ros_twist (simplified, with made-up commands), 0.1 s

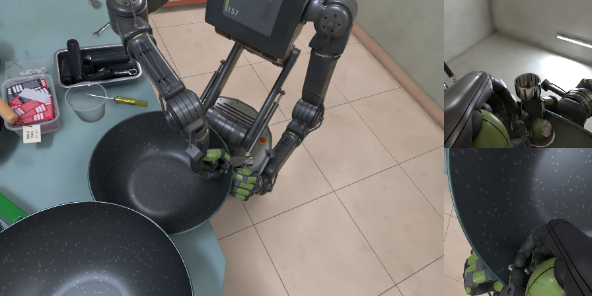R 475 169 81, -41 76 -50, 44 -31 -84, 0, tips 18 35 106, 19 53 108, 6 44 67, -10 42 59, -21 41 53. L 479 170 83, 41 -81 43, -46 -59 -67, 2, tips 18 -35 105, 19 -59 108, 6 -44 74, -9 -41 66, -21 -40 60. Camera 849 244 750, -53 -15 -83, -48 86 16

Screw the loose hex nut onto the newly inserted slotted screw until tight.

right_twist: {linear: {x: 0.000, y: 0.000, z: 0.000}, angular: {x: 0.00, y: 0.00, z: 0.00}}
right_gripper: {position: 0.000}
right_thumb: {thumb_x: 0.000, thumb_y: 0.000, thumb_z: 0.000}
right_index: {index_x: 0.000, index_y: 0.000, index_z: 0.000}
right_middle: {middle_x: 0.000, middle_y: 0.000, middle_z: 0.000}
right_ring: {ring_x: 0.000, ring_y: 0.000, ring_z: 0.000}
right_little: {little_x: 0.000, little_y: 0.000, little_z: 0.000}
left_twist: {linear: {x: 0.000, y: 0.000, z: 0.000}, angular: {x: 0.00, y: 0.00, z: 0.00}}
left_gripper: {position: 0.000}
left_thumb: {thumb_x: 0.000, thumb_y: 0.000, thumb_z: 0.000}
left_index: {index_x: 0.000, index_y: 0.000, index_z: 0.000}
left_middle: {middle_x: 0.000, middle_y: 0.000, middle_z: 0.000}
left_ring: {ring_x: 0.000, ring_y: 0.000, ring_z: 0.000}
left_little: {little_x: 0.000, little_y: 0.000, little_z: 0.000}
